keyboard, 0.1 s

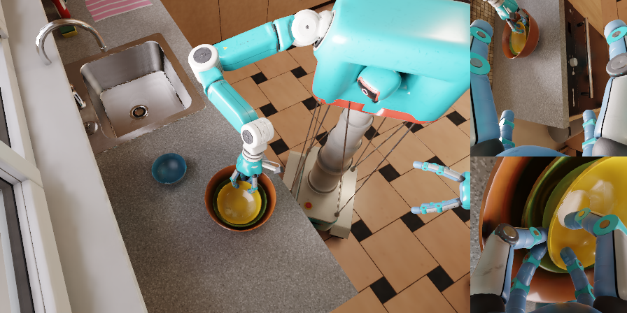R 16 873 399, -14 96 -26, -91 -23 -35, 25, tips 0 -10 120, 30 0 122, 0 28 124, -10 0 121. L 438 671 292, -74 56 36, 51 13 85, 126, tips 0 73 123, 73 0 123, 0 -73 123, -73 0 123. Camera 954, -2 87 49, 100 2 0

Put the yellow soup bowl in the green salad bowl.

R> a1 r6 w1 thumb 0 2 0 ring 2 0 -1
